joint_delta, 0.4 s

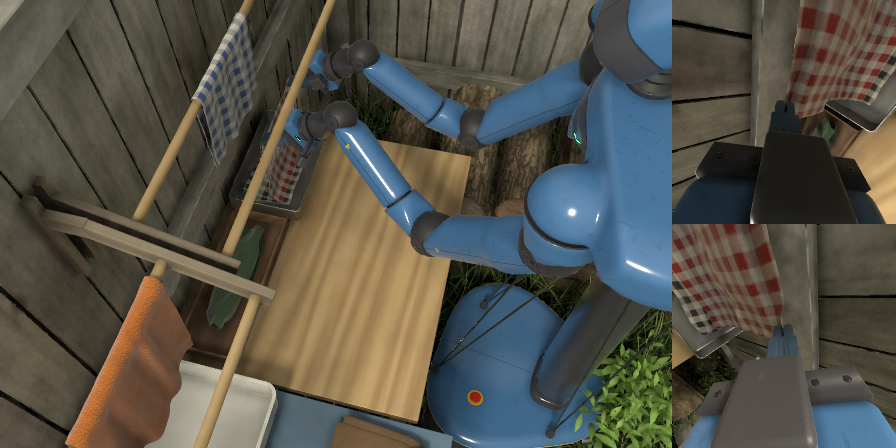R joints -1 32 90 6 -68 -97, 775 -181 254, 81 11 -57, 57 8 82, 2. L joints -25 36 84 -28 -71 -60, 747 12 255, 81 11 -57, -56 -8 -82, 2. Torso joints 667. Base. Camera 152 812 1423, 25 -47 -85, -91 -41 -5

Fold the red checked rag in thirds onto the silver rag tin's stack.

R501502523500475502499 L497504519501479491498 B500500500
